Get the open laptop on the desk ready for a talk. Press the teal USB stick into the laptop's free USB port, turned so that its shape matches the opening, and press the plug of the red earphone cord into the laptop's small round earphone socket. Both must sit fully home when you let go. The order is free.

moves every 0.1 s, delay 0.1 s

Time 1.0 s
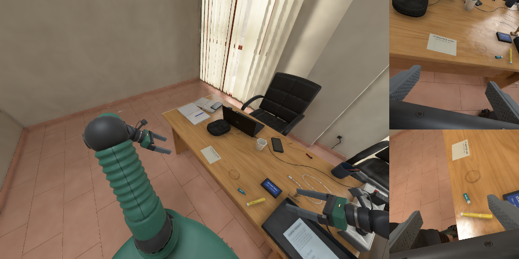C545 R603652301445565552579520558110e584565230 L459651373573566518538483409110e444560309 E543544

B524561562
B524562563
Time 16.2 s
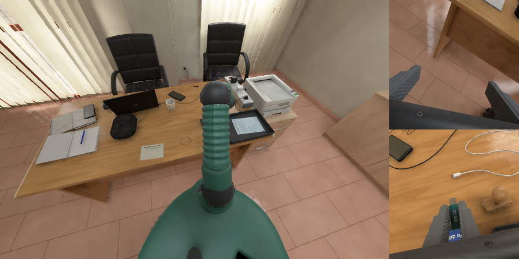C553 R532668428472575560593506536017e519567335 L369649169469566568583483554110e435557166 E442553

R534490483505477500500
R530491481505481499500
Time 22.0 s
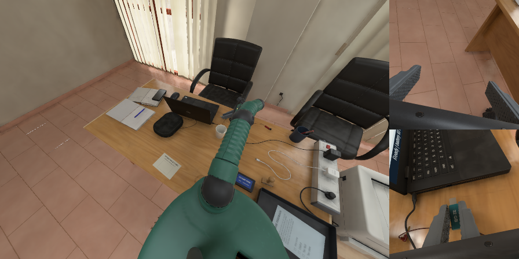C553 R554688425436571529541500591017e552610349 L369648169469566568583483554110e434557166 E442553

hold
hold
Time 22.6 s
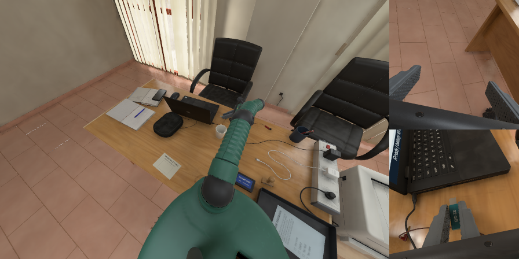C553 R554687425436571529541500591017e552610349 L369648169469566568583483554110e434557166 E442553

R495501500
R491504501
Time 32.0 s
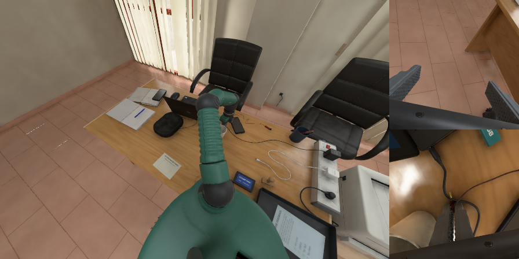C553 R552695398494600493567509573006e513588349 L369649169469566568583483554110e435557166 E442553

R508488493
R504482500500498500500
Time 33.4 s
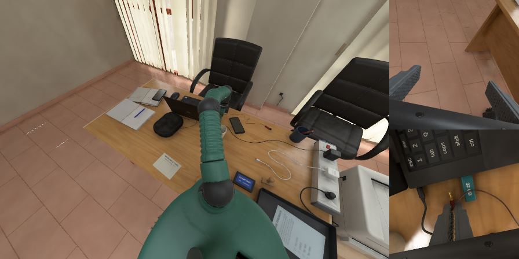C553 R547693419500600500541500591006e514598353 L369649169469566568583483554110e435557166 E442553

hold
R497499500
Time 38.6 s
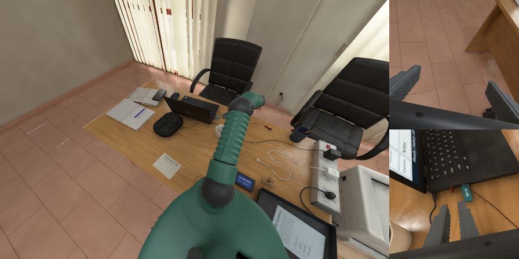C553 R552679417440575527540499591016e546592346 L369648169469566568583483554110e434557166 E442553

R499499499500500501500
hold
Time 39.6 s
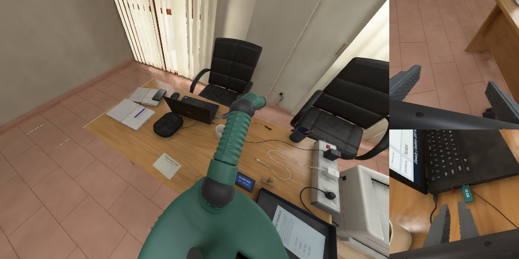C553 R552679417439574527540500591016e546593346 L369648169469566568583483554110e435557166 E442553

hold
hold
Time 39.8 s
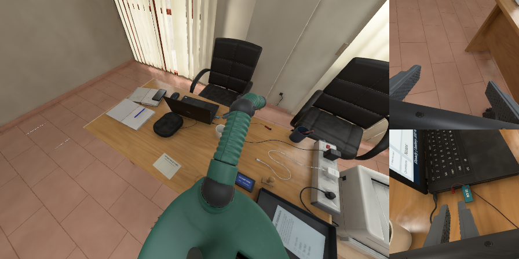C553 R552679417439574527540500591016e546593346 L369648169469566568583483554110e435557166 E442553

done
